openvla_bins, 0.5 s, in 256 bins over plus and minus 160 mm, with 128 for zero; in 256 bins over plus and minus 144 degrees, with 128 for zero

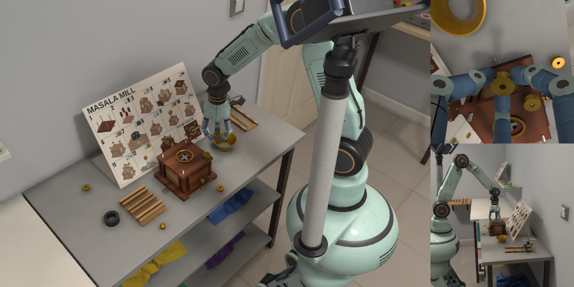R 5 -31 1350, -1 72 69, -9 69 -72, 19, tips 0 -17 146, 16 8 146, -15 9 147. Base. Camera 1049, 2 -73 -68

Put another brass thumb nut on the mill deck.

57 126 133 129 102 104 8 128 128 128 128 128 128 128 128 128 128 128 128
